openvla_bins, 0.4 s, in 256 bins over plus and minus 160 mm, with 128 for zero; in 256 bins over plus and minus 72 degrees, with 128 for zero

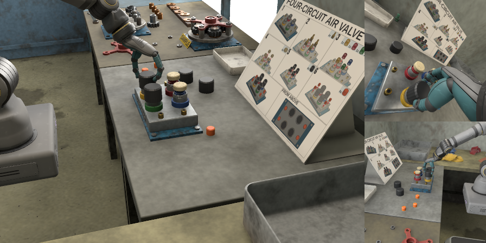R -95 -125 1164, 1 87 49, 95 15 -28, 39, tips 11 13 104, 20 65 105, 4 65 105. Base. Camera 562, -2 -87 -49

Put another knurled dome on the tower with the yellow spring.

129 128 128 129 198 167 76 128 128 128 128 128 128 128 128 128 128 128 128
